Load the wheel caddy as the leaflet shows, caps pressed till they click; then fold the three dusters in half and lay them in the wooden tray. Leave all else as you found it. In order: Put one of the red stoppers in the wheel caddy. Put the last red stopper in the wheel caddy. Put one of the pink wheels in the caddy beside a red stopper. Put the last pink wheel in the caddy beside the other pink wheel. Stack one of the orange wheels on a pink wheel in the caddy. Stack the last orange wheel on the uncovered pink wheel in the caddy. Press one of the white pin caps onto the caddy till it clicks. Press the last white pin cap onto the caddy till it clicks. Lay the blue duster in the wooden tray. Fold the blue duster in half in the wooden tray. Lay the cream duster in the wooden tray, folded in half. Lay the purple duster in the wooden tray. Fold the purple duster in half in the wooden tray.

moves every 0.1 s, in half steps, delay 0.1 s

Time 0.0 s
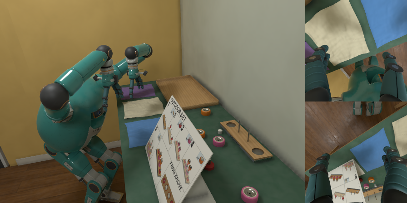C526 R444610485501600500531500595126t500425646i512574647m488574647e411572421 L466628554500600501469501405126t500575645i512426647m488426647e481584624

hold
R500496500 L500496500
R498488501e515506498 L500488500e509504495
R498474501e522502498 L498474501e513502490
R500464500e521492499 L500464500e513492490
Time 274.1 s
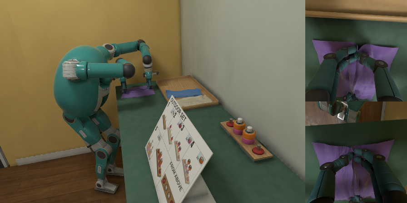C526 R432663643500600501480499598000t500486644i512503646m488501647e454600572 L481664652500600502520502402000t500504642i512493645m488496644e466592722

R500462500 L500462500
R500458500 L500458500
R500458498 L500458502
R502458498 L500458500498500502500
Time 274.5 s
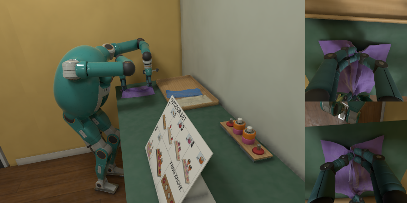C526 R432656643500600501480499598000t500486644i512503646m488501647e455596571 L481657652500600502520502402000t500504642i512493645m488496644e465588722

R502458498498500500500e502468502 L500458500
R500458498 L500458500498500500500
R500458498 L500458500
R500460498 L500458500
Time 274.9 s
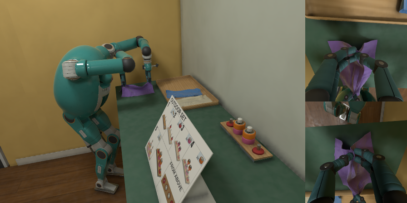C526 R432647643500600500480500598000t500486644i512503646m488501647e455590572 L481648652500600500520500402000t500504642i512493645m488496644e464583723

R502458498 L502458500
R504458499 L504460499
R507460497 L506460499
R507460497 L506458499
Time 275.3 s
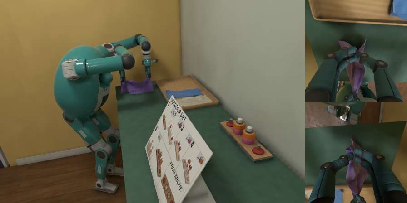C526 R433638642500600500480500598000t500486644i512503646m488501647e455585571 L481639652500600500520500402000t500504642i512493645m488496644e464580723

R509460498 L509458498
R511458498 L509460498
R511460498 L509462498
R511466496 L511464498
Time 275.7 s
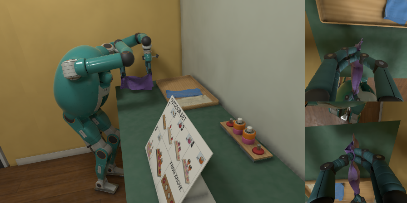C526 R434629642500600500480500598000t500486644i512503646m488501647e455581571 L483630651500600500520500402000t500504642i512493645m488496644e464577723

R509472498 L509470498e500482498
R506478499 L506478499e501486496
R504484499 L504484501
hold
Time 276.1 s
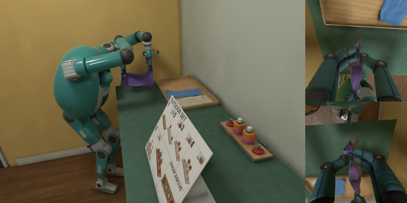C526 R436623641500600500480500598000t500486644i512503646m488501647e455577570 L485623651500600500520500402000t500504642i512493645m488497644e464574721

Lm500505498
hold
hold
hold
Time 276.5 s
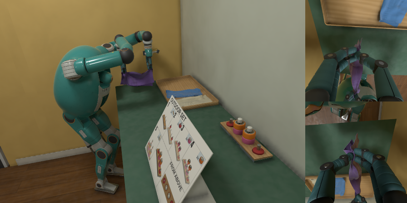C526 R436622641500600500480500598000t500486644i512503646m488501647e455577570 L485622651500600500520500402000t500504642i512493645m488497644e464574721

hold
hold
hold
hold
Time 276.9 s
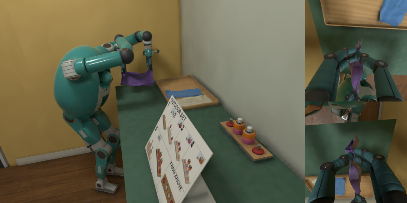C526 R436622641500600500480500598000t500486644i512503646m488501647e455577570 L485623651500600500520500402000t500504642i512493645m488497644e464574721

hold
hold
hold
hold
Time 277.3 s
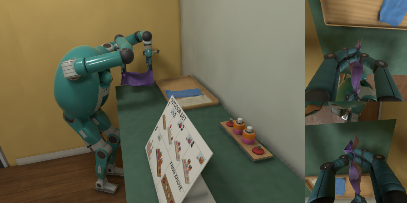C526 R436622641500600500480500598000t500486644i512503646m488501647e455577570 L485623651500600500520500402000t500504642i512493645m488497644e464574721

hold
hold
hold
hold
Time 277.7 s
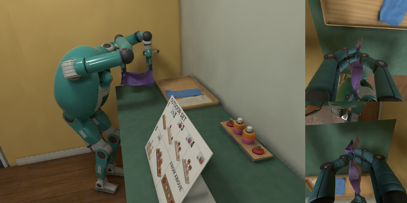C526 R436622641500600500480500598000t500486644i512503646m488501647e455577570 L485623651500600500520500402000t500504642i512493645m488497644e464574721

hold
hold
hold
R510500502500502498500 L511500498500502498500
R521500506 L521500498500504498500
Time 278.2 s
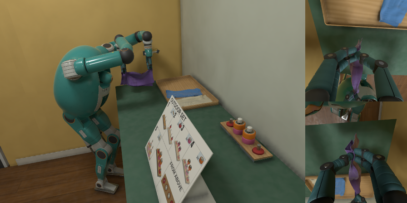C526 R436622641500600500480500598000t500486644i512503646m488501647e455577570 L485623651500600500520500402000t500504642i512493645m488497644e464574721

R533500509501506496500 L533500499502506498500
R543500511503508496500 L541500498503508496500
R547498512503510495500 L548498496503508495500
R547498510503510495500 L548498496503508495500
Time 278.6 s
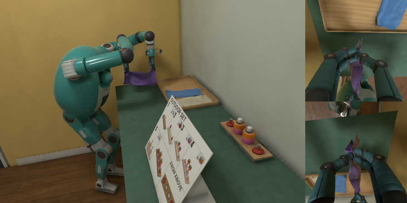C526 R442622643502600501484500599000t500486644i512503646m488501647e455576570 L490623651501600501516501401000t500504642i512493645m488497644e467575719

R547500512503508495500 L547500497503510495500
R549500512505508495500 L547500497503510495500
R549500512505510495500 L547500497503508495500
R547500512503510495500 L547498497503508495500
